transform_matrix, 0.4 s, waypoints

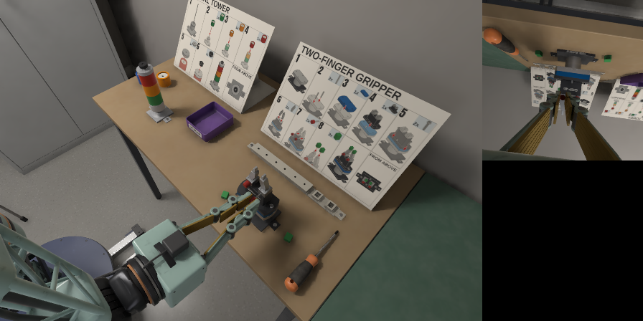R 626 -521 136, 98 0 -21, 0 100 0, 12. Base. Camera 428 -722 687, 40 44 -80, 73 -69 -1
matrix: -0.211 -0.001 0.977 0.626 -0.002 1.000 0.001 -0.521 -0.977 -0.002 -0.211 0.136; gripper: 0.012
base: 0.000 0.000 0.000

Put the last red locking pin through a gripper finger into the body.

matrix: -0.211 0.000 0.977 0.636 -0.002 1.000 0.000 -0.520 -0.977 -0.002 -0.211 0.136; gripper: 0.000
